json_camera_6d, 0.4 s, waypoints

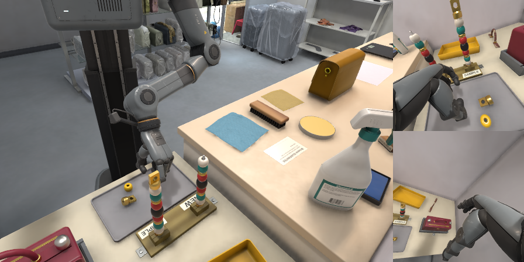R -326 -187 311, -4 79 61, 24 60 -76, 96, tips 17 -13 122, 29 106 123, 6 107 125, -18 107 121. L -133 133 690, -28 87 40, -76 -46 46, 19, tips 17 -21 107, 26 -70 109, 6 -44 74, -13 -40 67. Base. Camera 606, 4 -79 -61
{"right": {"position": [-0.326, -0.187, 0.311], "rotation": [0.969, -0.115, 0.217, 0.242, 0.602, -0.761], "gripper": 0.096, "thumb": [0.017, -0.013, 0.122], "index": [0.029, 0.106, 0.123], "middle": [0.006, 0.107, 0.125], "ring": [-0.018, 0.107, 0.121]}, "left": {"position": [-0.133, 0.133, 0.690], "rotation": [-0.586, 0.169, -0.793, -0.760, -0.455, 0.464], "gripper": 0.019, "thumb": [0.017, -0.021, 0.107], "index": [0.026, -0.070, 0.109], "middle": [0.006, -0.044, 0.074], "ring": [-0.013, -0.040, 0.067]}, "base": [0.000, 0.000, 0.000]}

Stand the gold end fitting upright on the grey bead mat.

{"right": {"position": [-0.325, -0.187, 0.310], "rotation": [0.969, -0.116, 0.217, 0.242, 0.602, -0.761], "gripper": 0.096, "thumb": [0.017, -0.013, 0.122], "index": [0.029, 0.106, 0.124], "middle": [0.006, 0.107, 0.125], "ring": [-0.018, 0.107, 0.121]}, "left": {"position": [-0.190, 0.183, 0.691], "rotation": [-0.556, 0.096, -0.826, -0.755, -0.474, 0.453], "gripper": 0.020, "thumb": [0.017, -0.021, 0.107], "index": [0.026, -0.070, 0.109], "middle": [0.006, -0.044, 0.074], "ring": [-0.013, -0.040, 0.067]}, "base": [0.000, 0.000, 0.000]}
